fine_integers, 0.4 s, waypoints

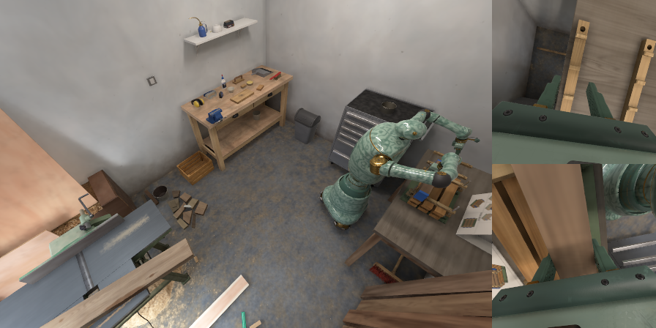R 401 41 978, 0 0 -100, -100 1 0, 55. L 486 557 899, 37 0 -93, -1 -100 0, 46. Base. Camera 156 -1453 2236, -51 41 -75, 69 72 -8
40084,4145,97796,22091,-22301,-9,5477,48584,55677,89862,30823,-166,5932,4589,0,0,0

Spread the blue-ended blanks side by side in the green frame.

44985,4154,98542,22093,-22315,-7,4419,48613,55685,89848,30826,-167,5924,4589,-11,4,2
